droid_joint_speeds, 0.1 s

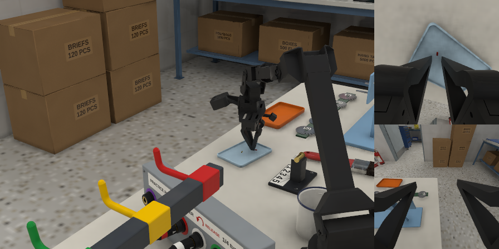R joints -57 -71 146 63 69 110, 267 -478 295, 95 7 -31, 10 -99 8, 66. L joints 37 40 70 0 71 63, 479 159 20, 0 -1 -100, -45 89 -1, 15. Camera -187 1095 610, 63 -65 -42, -73 -69 -3

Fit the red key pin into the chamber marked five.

[0.00, 0.00, 0.00, 0.00, 0.00, 0.00, 0.00, 0.00, 0.00, 0.00, 0.02, 0.00, 0.00, 0.82]
